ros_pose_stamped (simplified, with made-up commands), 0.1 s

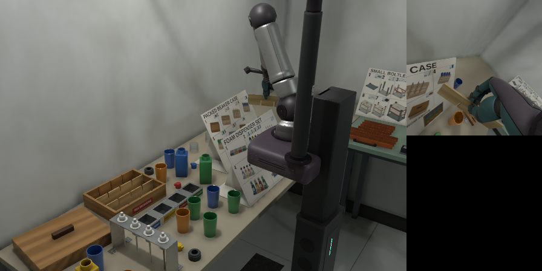R 411 -382 300, 6 -11 -99, 46 -88 12, 0, tips 15 39 124, 24 54 125, 7 53 125, -10 43 56, -22 42 51. Base. Camera -637 1313 1026, 59 -68 -43, -76 -65 0
pose: {position: {x: 0.4107, y: -0.3816, z: 0.3000}, orientation: {x: 0.969, y: 0.240, z: 0.016, w: 0.060}}
gripper: {position: 0.0000}
thumb: {thumb_x: 0.0154, thumb_y: 0.0392, thumb_z: 0.1237}
index: {index_x: 0.0240, index_y: 0.0536, index_z: 0.1250}
middle: {middle_x: 0.0070, middle_y: 0.0531, middle_z: 0.1251}
ring: {ring_x: -0.0100, ring_y: 0.0431, ring_z: 0.0560}
little: {little_x: -0.0217, little_y: 0.0416, little_z: 0.0510}
base: {forward: 0.0000, left: 0.0000, turn_left: 0.000}

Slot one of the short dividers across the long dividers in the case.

pose: {position: {x: 0.4372, y: -0.3171, z: 0.3164}, orientation: {x: 0.939, y: 0.340, z: 0.022, w: 0.052}}
gripper: {position: 0.0003}
thumb: {thumb_x: 0.0170, thumb_y: 0.0532, thumb_z: 0.1186}
index: {index_x: 0.0218, index_y: 0.0475, index_z: 0.1227}
middle: {middle_x: 0.0059, middle_y: 0.0454, middle_z: 0.1212}
ring: {ring_x: -0.0101, ring_y: 0.0433, ring_z: 0.0558}
little: {little_x: -0.0211, little_y: 0.0407, little_z: 0.0517}
base: {forward: -0.0002, left: 0.0000, turn_left: 0.000}
